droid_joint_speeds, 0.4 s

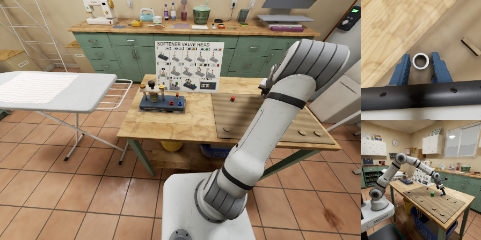R joints 38 32 91 -12 28 -161, 590 -435 32, 33 -38 -86, -74 -67 1, 34. Torso joints 321. Base. Camera 0 146 527, 63 -3 -77, -5 -100 0

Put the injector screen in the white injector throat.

[0.00, 0.00, 0.00, 0.00, 0.00, 0.00, 1.00, 0.000, 0.000, 0.000, 0.000]
